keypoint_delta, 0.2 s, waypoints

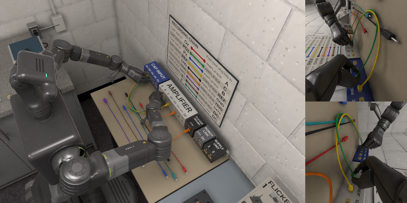R 54 1161 882, 62 65 44, -53 -6 84, 0, tips 14 36 124, 18 56 126, 6 45 62, -10 43 56, -22 42 51. L -44 1161 1040, 65 67 36, -57 11 81, 0, tips 13 -35 124, 16 -55 126, 6 -45 63, -10 -43 56, -22 -42 51. Base. Camera 1209, 0 80 60, 100 0 0

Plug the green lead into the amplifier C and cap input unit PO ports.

R501500501502500496498499503t501518494i501482493m500500500r500500501l500499500 L499500499497501504502500497t503492498i501509497m500500500r500500500l500500500 B500500500
